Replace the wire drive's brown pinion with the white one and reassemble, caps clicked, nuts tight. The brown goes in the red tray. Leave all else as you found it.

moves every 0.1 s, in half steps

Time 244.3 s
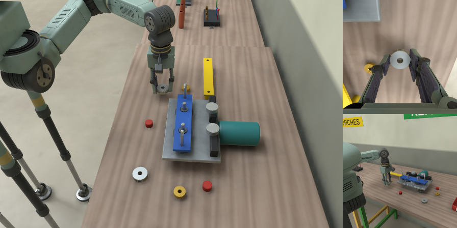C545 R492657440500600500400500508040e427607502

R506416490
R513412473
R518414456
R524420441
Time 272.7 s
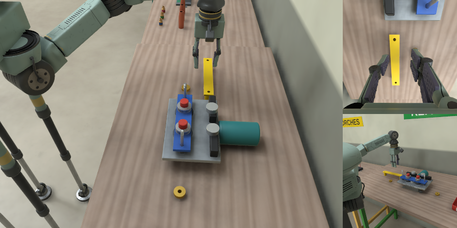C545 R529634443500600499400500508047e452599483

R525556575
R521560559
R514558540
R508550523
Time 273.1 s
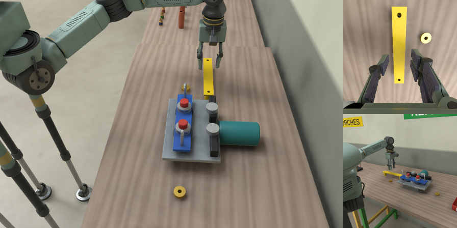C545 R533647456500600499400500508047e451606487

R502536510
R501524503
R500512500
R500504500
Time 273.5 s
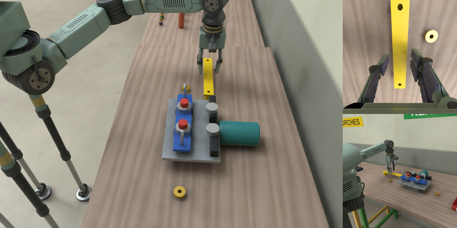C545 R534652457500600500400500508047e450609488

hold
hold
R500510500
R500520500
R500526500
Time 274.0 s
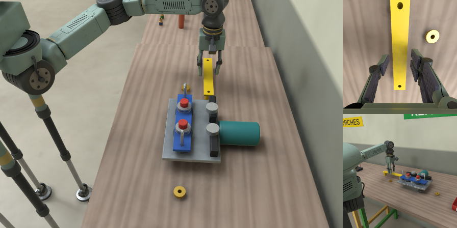C545 R534655457500600500400500508047e450610489

R501526498
R501518498
R500510500500500500483
hold
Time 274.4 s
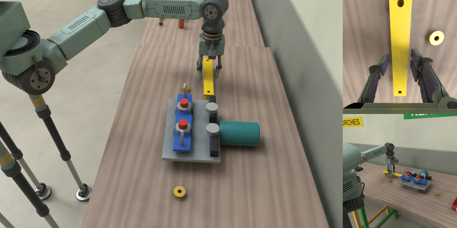C545 R534659457500600500400500508047e450612489

R500502500
R500502500
hold
hold
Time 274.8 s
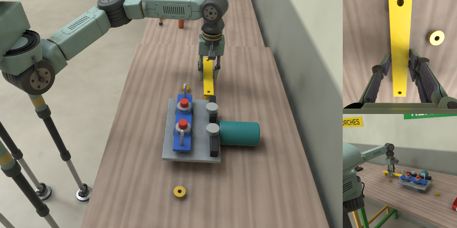C545 R534659457500600500400500508034e450612489

hold
hold
hold
R500490500500500500495
R500478500
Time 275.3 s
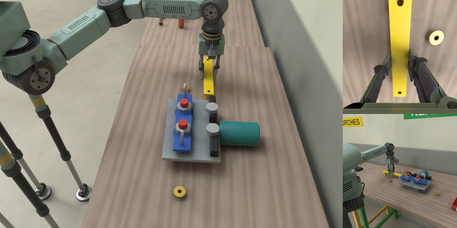C545 R534658457500600500400500508033e450612489

R499460497
R498446495
R495428485
R489420474
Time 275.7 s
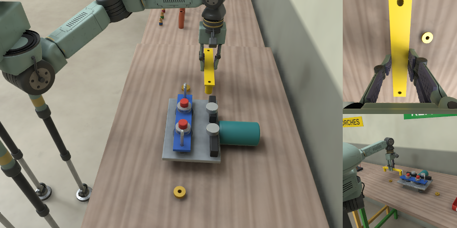C545 R533645455500600500400500508033e450606487

R482416456
R476418438
R472432426
R469442418
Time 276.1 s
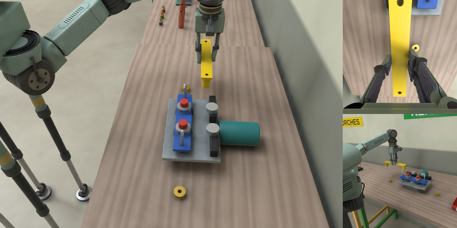C545 R527628441500600500400500508033e451597482

R466454410
R465462407
R464470405
R462478402
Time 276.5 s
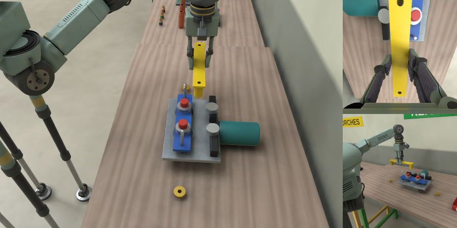C545 R520621420500600500400500508033e454591476

R462486404
R465490407
R468496415
R472502426
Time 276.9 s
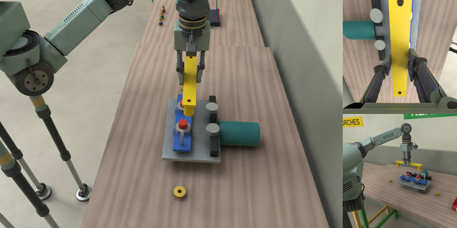C545 R512619401500600500400500508033e458587468

R477506441
R482508456
R489510469
R494510482
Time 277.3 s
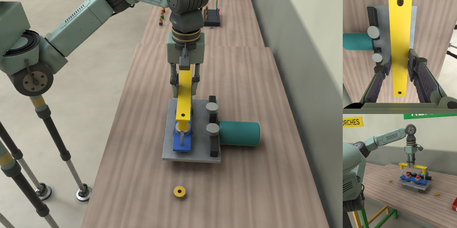C545 R509621392500600500400500508033e460586464

R496506494
hold
R500498500
hold
hold
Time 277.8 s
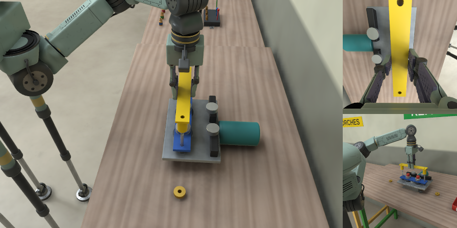C545 R508622391500600500400500508033e461587464

R500502500
R500506500
R500510500
R500514500
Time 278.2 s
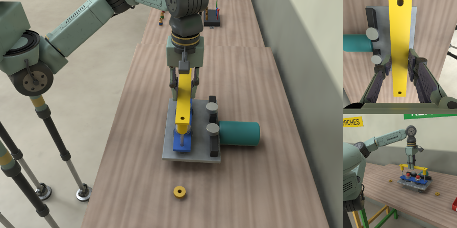C545 R508623391500600500400500508033e461587464

R500518500
R500524500
R500538500
R501548503
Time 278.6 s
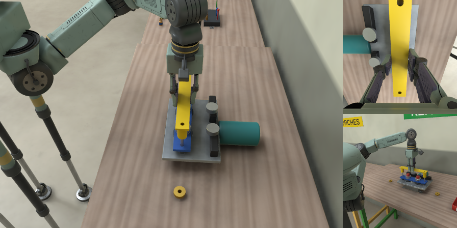C545 R508630391500600500400500508033e461590466

R500544500
R500532500
R500520500
R500510500
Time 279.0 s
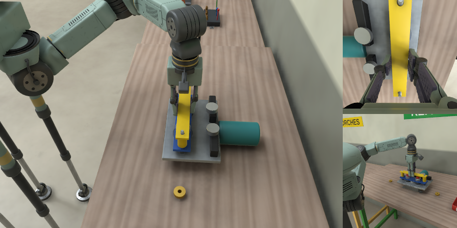C545 R509637391500600500400500508033e462593467

R500504500
hold
hold
R500502500500500500515
R500498500
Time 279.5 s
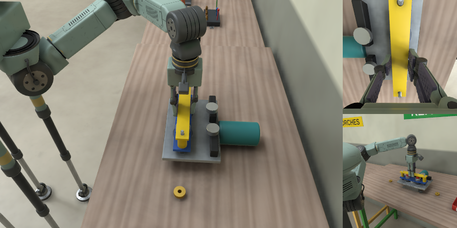C545 R508638391500600500400500508033e462593467

R500492500
R499482497
R498470488
R497462475
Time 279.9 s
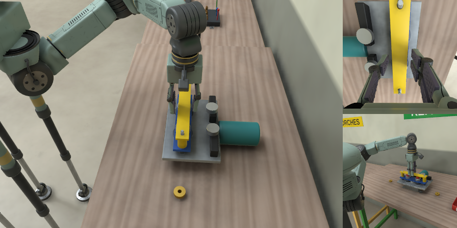C545 R508634390500600500400500508048e462592466

R495462448
R494470426500500500495
R492484410
R491496401
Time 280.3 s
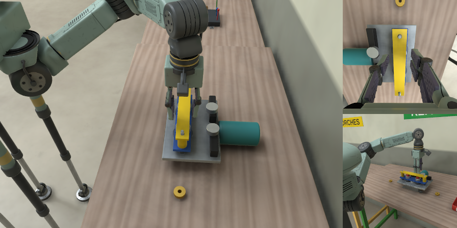C545 R507628375500600500400500508044e467588453

R492510399500500500500
R493520397
R491534406
R492548414
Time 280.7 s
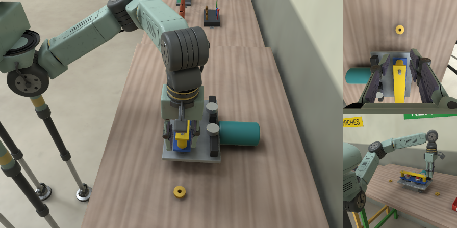C545 R505632354500600501400500508043e472588436

R494564435
R497578455
R499578480
R500572496
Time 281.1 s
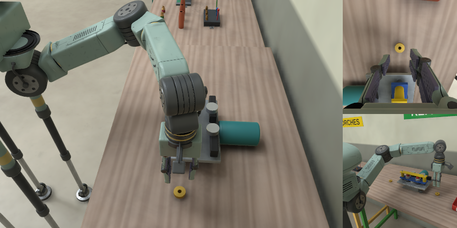C545 R504647343500600501400500508043e476595428

R499562502
R499550502
R500534500
R500522500
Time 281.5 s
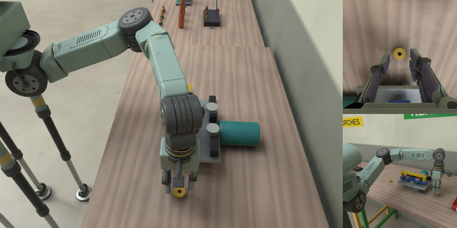C545 R504659343500600500400500508043e478600430

hold
hold
hold
R500500500
R500502500
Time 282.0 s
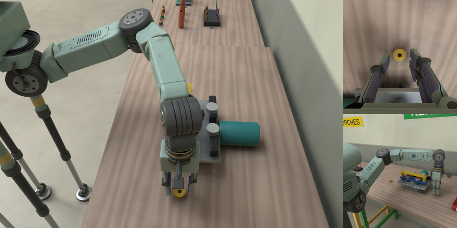C545 R504660343500600500400500508043e478601430

R501510498
R501520498
R500526500
R500526500
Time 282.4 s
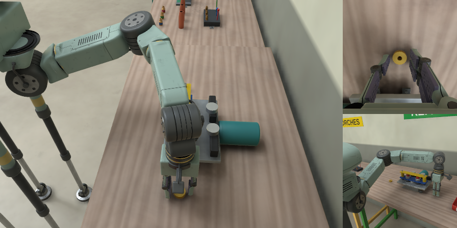C545 R504664343500600500400500508043e479602430

R500518500
R500510500500500500486
R502504501
hold
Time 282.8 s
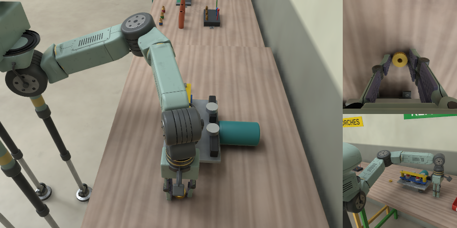C545 R505666343500600500400500508035e479604430

R500502500
hold
hold
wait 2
R500494500500476500500
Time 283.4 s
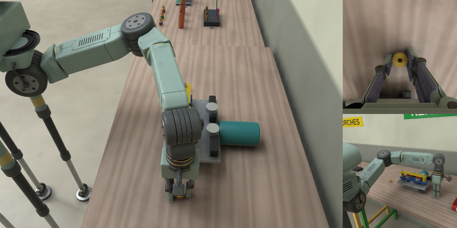C545 R504666343500600500400500506030e479604430

R500484500500450500500
R500468500500422500500
R500456500500400500500e493476497
R500442500500392500500e493478495
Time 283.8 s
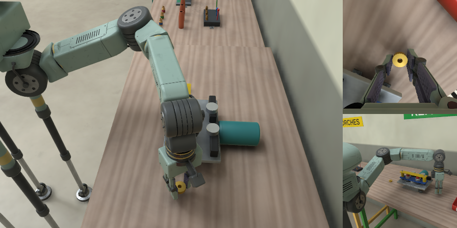C545 R504659343500600500416500445030e478599430

R500432500500390500500e495484496
R499422502500388500500e489472495
R501418509500388500500e490474498
R503418525500390500500e486470512
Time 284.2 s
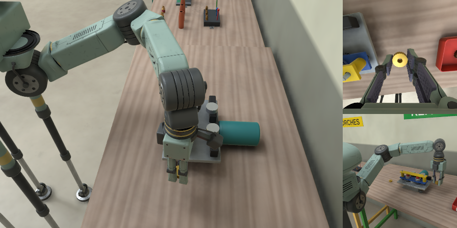C545 R505641345500600500485500401030e476594429

R503424545500390500500e487476527
R506436559502390501500e481474540
R506448565502390501500e481478546
R504464562500390500500e483486547
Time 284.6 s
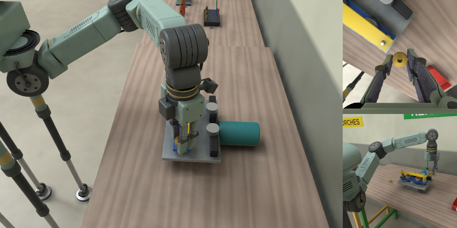C545 R506628357500600500563500423030e472588437

R506478559500392500500e481486546
R504494547500418500500e491502537
R503506536502446501500e499514530
R502514522501472503500
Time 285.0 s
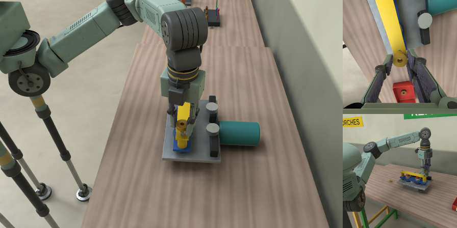C545 R506628367500600500594500467030e470588446

R501514509
hold
R500502500500500500500
hold
hold
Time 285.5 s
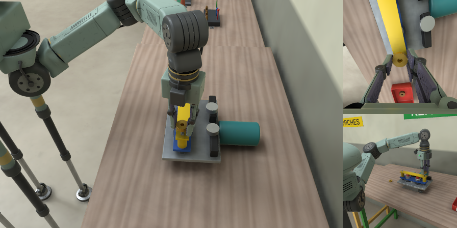C545 R506629368500600500595500468030e470589447

R501504498
R501508498
R500512500
R500512500
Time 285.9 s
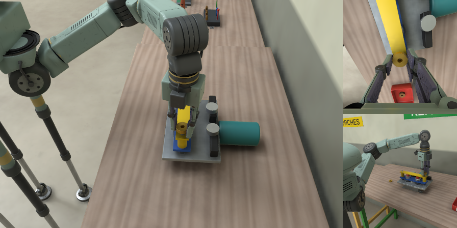C545 R506631368500600500595500468030e470590448

R500512500
R500510500500502500500
R500506500500516500500
R500502500500536500500
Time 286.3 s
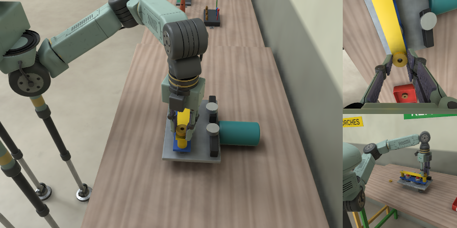C545 R506633367500600500592500460030e470591448

R500502500500568500500
R500502500500596500500
R500502500500608500500
R502502501500610500500e514532497
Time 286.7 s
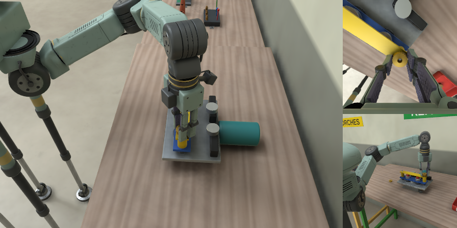C545 R506633367500600500543500410030e473596448

R502502501500608500500
R500502500500610500500e502506501
R500502500500612500500
R500500500500610500500e499500502
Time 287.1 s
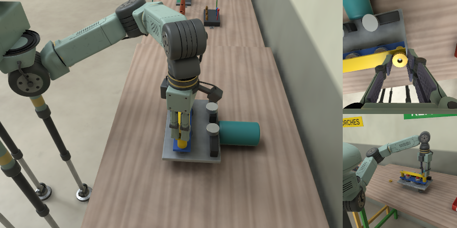C545 R506633368500600500462500407030e474599447

R500500500499610502500e497494501
R500500500500610500500
R500500500500612500500e499498502
R500500500500610500500
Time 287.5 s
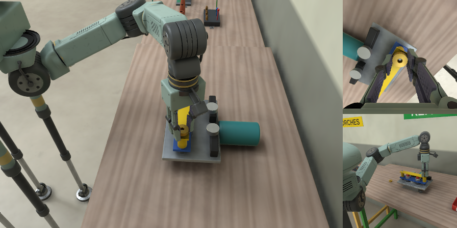C545 R506633368500600500406500466030e474599447

R500500500500610500500e503506499
R500500500500610500500e497494501
R500500500500612500500
R500500500500612500500e497492501
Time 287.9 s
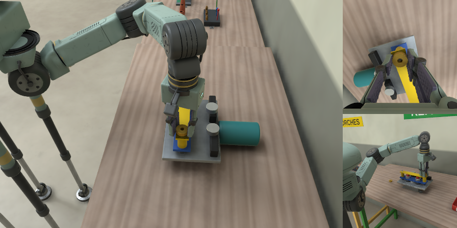C545 R507633368500600500412500547030e474599447

R500500500500610500500
R500500500500608500500e501502498
R500500500502610501500e496492498
R500500500500612500500
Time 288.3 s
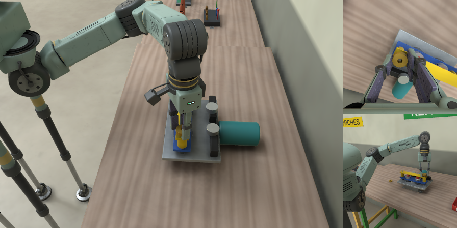C545 R507633367500600500475500597030e474598447

R500500500500612500500e502504501
R500500500500608500500e497494501
R500500500500598500500
R500500500500580500500
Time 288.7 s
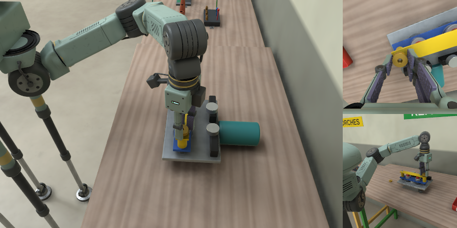C545 R506633367500600500549500587030e474599447

R500500500500546500500
hold
R500500500500502500500
hold
hold
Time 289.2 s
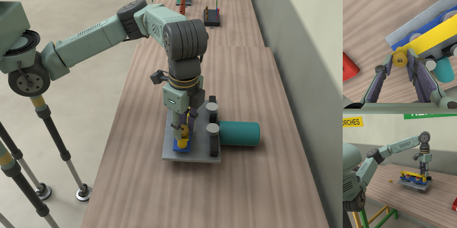C545 R506633367500600500560500580030e475601447

R500500500500484500509
R500500500500464500500
R500500500500432500500
R500498500500404500500
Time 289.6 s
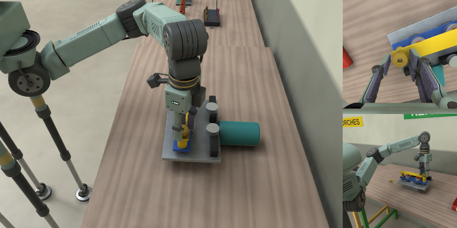C545 R507633367500600500535500594039e474599447

R499500502500392500500
R500500500500390500500
R500500500500388500500
R502498501500390500500e482462501
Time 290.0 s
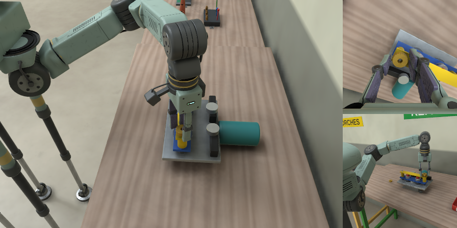C545 R506633367500600500455500589039e471592448

R500500500500390500500e488478502
R500500500500390500500e497494501
R500500500500388500500e502504501
R500500500500390500500e500502500
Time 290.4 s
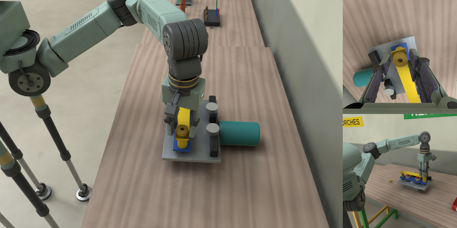C545 R507633368500600500403500526039e470590448

R500500500500390500500e502504501
R500500500500390500500e502502501
R500500500500390500500e497494501
R500500500500392500500e500502500
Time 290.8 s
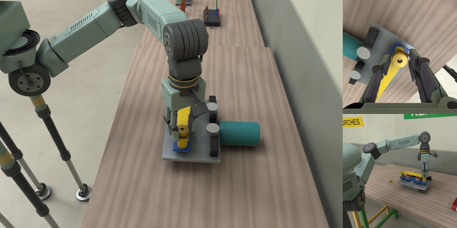C545 R507633367500600500415500447039e470589448

R500500500501388498500e500500500
R500500500500388500500e502504501
R500498500500388500500
R500500500500388500500e500500500
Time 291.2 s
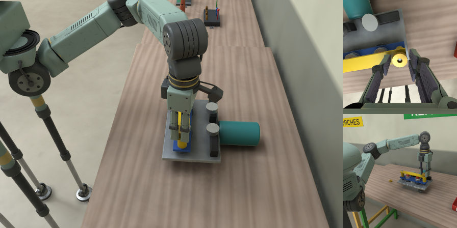C545 R507633367500600500483500401039e470589448

R500500500500388500500e500500500
R500502500500388500500e504508500
R500500500500390500500e500500500
R500500500500390500500e503506499
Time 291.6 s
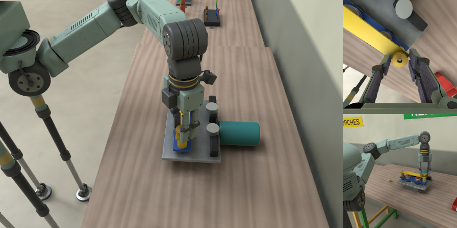C545 R507633367500600500563500422039e470590448

R500500500500392500500e498498499
R500500500500394500500
R500498500500406500500
R500500500500428500490
